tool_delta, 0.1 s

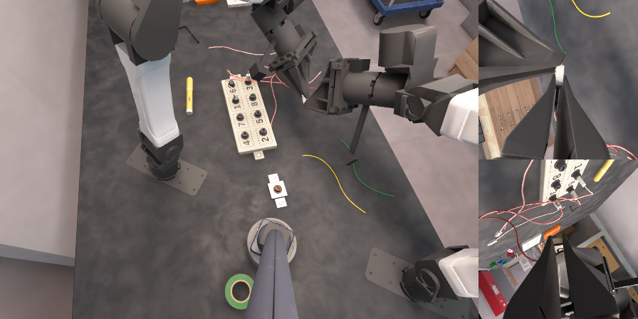R 156 461 357, -60 55 57, -80 -39 -46, 10. L 142 454 383, 63 64 -44, -57 76 31, 6. Camera 593, 0 90 44, 100 0 0

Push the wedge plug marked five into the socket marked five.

R500500500500500500490 L500500500500500500494
